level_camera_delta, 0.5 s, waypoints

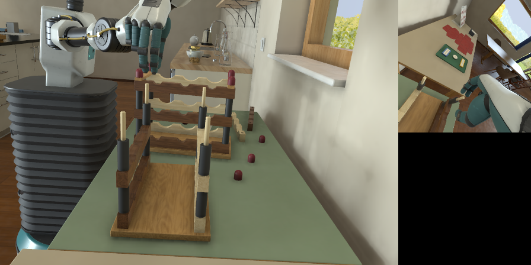R -87 83 663, -4 100 4, -14 4 -99, 39, tips 15 20 124, 24 74 126, 6 74 125, -10 40 66, -22 39 59. Base. Camera 455, 2 32 95, 100 -7 0

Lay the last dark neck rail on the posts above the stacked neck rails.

R502499502500500500501t500500500i500500500m500500500r500500500l500500500 B497528607
